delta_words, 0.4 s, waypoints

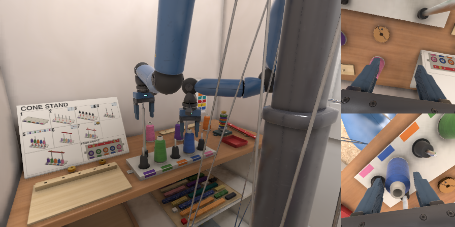R 86 309 800, 0 100 0, -100 0 -3, 58. L -132 242 883, 0 100 1, -85 0 -52, 68. Base. Camera 424, 0 25 97, 100 0 0

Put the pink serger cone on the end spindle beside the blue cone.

R right 16 up 65 away 16 tipaway 1 ccw 6 open 10 L right 9 down 7 away 80 tipaway 5 ccw 1 tipleft 3 B500500500
